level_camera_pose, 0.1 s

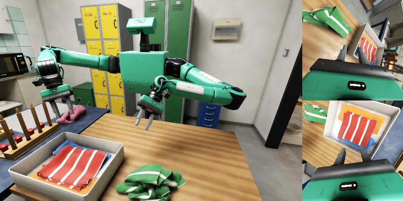R -384 293 566, 30 91 -29, -94 22 -27, 46. L -40 330 529, -40 70 -60, -85 -52 -5, 36. Base. Camera 516, 0 38 93, 100 0 0
R404573392530591471406522473046 L490583382460570440415448495036 B500500500

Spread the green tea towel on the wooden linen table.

R409573397533590471409522465046 L500585380453562437424436493036
